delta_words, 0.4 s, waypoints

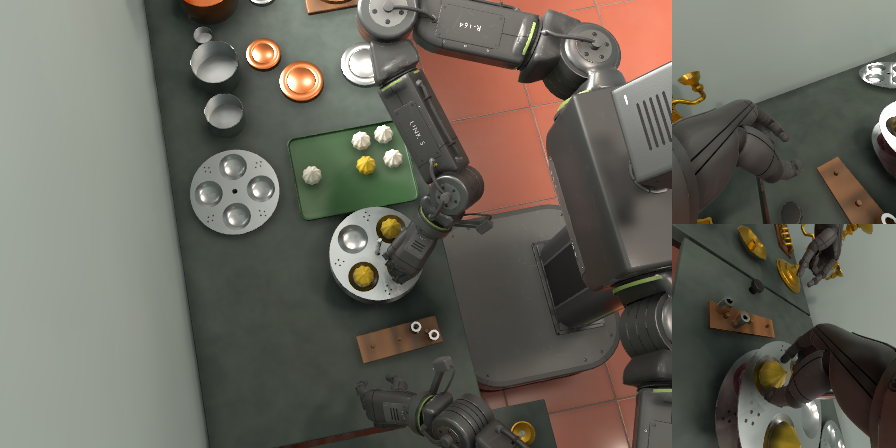R 116 1306 299, -21 98 6, -48 -5 -88, 24, tips 12 14 105, 12 64 106, 6 37 62, -8 34 54, -18 34 48. L 67 1272 97, -9 88 46, 98 0 20, 17, tips 13 -19 104, 13 -60 105, 5 -37 62, -9 -33 56, -18 -33 50. Base. Camera 1402, 0 96 27, 100 0 0

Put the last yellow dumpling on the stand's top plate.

R left 3 up 56 away 43 tipnear 3 tipright 6 open 3t500498500i500502500m500500500r500500501l500500500 L right 0 open 1t500500500i500500500m500500500r500500500l501500499 B500500500
